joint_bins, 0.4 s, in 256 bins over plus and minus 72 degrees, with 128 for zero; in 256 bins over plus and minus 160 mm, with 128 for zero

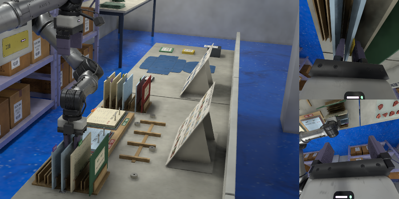R joints 106 60 -82 118 108 -105 62, 420 -280 540, 0 0 -100, 0 -100 0, 94. L joints 51 -6 -85 82 50 -93 -4, 381 -159 149, 0 0 -100, 100 1 0, 25. Torso joints 496. Base. Camera 922 -1574 862, -17 93 -33, 98 20 6

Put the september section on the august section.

128 128 128 128 128 128 128 255 128 128 128 128 128 128 128 0 128 128 128 128
